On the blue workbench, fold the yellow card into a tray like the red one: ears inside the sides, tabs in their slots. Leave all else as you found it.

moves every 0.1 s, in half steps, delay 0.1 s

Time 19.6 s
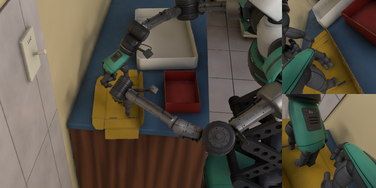C540 R476734531501600504415503447020t516522606i517572607m506543574r490540566l479539559e545696611 L487743511499600505504505400029t517475625i524431625m506431625r491460566l479461560e555712444

R485502484505466491500 Lt499506501
R483504485505466491500
R474510487505468491500 Lt499507502
R463520489504474492500
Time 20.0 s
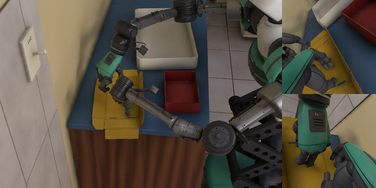C540 R473734528506599509432511428020t516522606i517572607m506543574r490540566l479539559e542694603 L487744511499600505504505400029t516475624i524431625m506431625r491460566l479461560e555712444

R450530491503482495500
R436540497
R436544500500498500500
R458530502 Lt499507501
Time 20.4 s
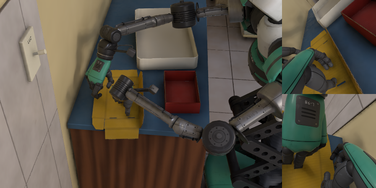C540 R464739527509599513443516419020t516522606i517572607m506543574r490540566l479539559e540693588 L487743511499600504504504400029t516475624i524431625m506431625r491460566l479461560e555712444

hold
Lt498508501
hold
hold
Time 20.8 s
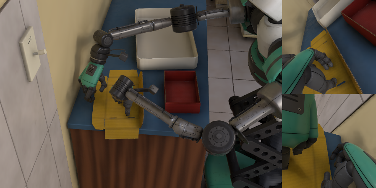C540 R459743527509599513443515419020t516522606i517572607m506543574r490540566l479539559e539692581 L487743511499600504504504400029t516475624i524431625m506431625r491460566l479461560e555712444

Lt498507502
R496504498
hold
R496504498
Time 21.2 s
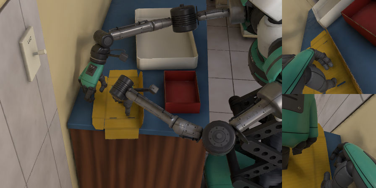C540 R459743527509599513443515419020t516522606i517572607m506543574r490540566l479539559e540692581 L487743511499600504504504400029t516475625i524431625m506431625r491460566l479461560e555712444

hold
Lt497508501
hold
R490510503501508502500
R481522508502520503500
